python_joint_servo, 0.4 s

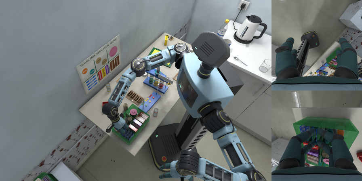R joints 85 -1 -106 49 -62 76 -84, 498 49 85, -27 22 -94, 56 -75 -34, 0, tips 19 -8 131, 19 7 130, -19 8 131, -19 -8 131. L joints 116 96 -87 123 -75 115 10, 322 400 319, 0 -1 -100, 94 -34 0, 112, tips 19 66 131, 19 -66 131, -19 -66 131, -19 66 131. Torso joints 820. Base. Camera 546 508 1190, -15 -55 -82, -97 24 1
right.servo_j([1.483, -0.009, -1.855, 0.856, -1.083, 1.321, -1.463])
right.gripper.move(0.000)
right.move_thumb(0.019, -0.008, 0.131)
right.move_index(0.019, 0.007, 0.130)
right.move_middle(-0.019, 0.008, 0.131)
right.move_ring(-0.019, -0.008, 0.131)
left.servo_j([2.024, 1.672, -1.522, 2.139, -1.316, 2.008, 0.174])
left.gripper.move(0.112)
left.move_thumb(0.019, 0.066, 0.131)
left.move_index(0.019, -0.066, 0.131)
left.move_middle(-0.019, -0.066, 0.131)
left.move_ring(-0.019, 0.066, 0.131)
torso.move(0.820)
base.move(0.000, 0.000, 0.000)

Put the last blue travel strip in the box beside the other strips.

right.servo_j([1.520, 0.086, -1.886, 1.077, -1.154, 1.180, -1.366])
right.move_thumb(0.019, -0.003, 0.129)
right.move_index(0.019, 0.000, 0.127)
right.move_middle(-0.019, 0.000, 0.127)
right.move_ring(-0.019, 0.000, 0.127)
